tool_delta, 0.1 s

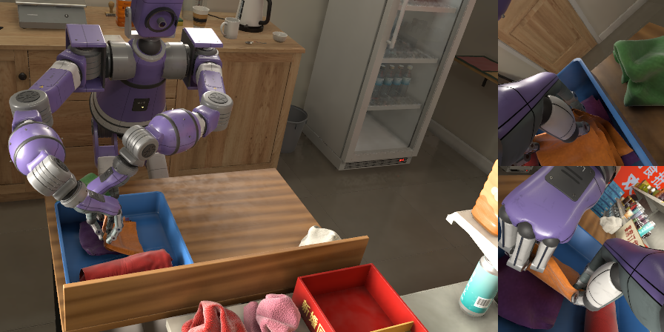R -219 851 990, 13 99 -4, 92 -11 38, 0, tips 14 35 125, 19 50 125, 5 49 125, -13 47 121. L -245 865 1088, 14 99 -6, 92 -11 38, 0, tips 16 -41 123, 21 -57 125, 4 -56 125, -13 -52 122. Base. Camera 927, 8 52 85, 99 -16 0

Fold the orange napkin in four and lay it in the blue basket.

R501493510498501500500t503520493i501488496m500496498r500500500 L501494507498501500500t501487495i499510496m500504498r500501500 B500500500
